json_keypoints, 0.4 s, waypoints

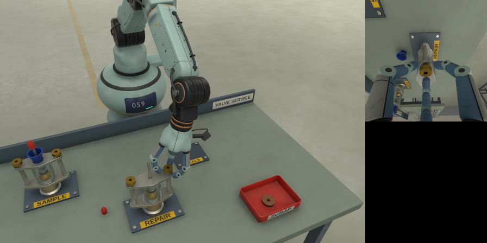R 602 -62 968, 1 -27 -96, 84 -52 15, 39, tips 0 -27 146, 24 14 146, -24 14 146. Base. Camera 1126 -243 1566, -73 31 -61, 40 92 0
{"arm": {"points": [601.0, -30.1, 1083.9, 577.2, -47.0, 963.9, 626.8, -77.5, 972.7], "thumb": [0.0, -27.4, 146.1], "index": [23.9, 13.7, 146.5], "middle": [-23.6, 14.0, 146.3]}, "base": [0.0, 0.0, 0.000]}

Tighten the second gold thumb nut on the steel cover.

{"arm": {"points": [601.8, -28.9, 1084.1, 575.4, -70.9, 970.9, 630.3, -50.0, 965.7], "thumb": [0.0, -27.5, 146.1], "index": [24.8, 13.9, 146.5], "middle": [-23.3, 14.4, 146.5]}, "base": [-0.4, 0.1, 0.000]}
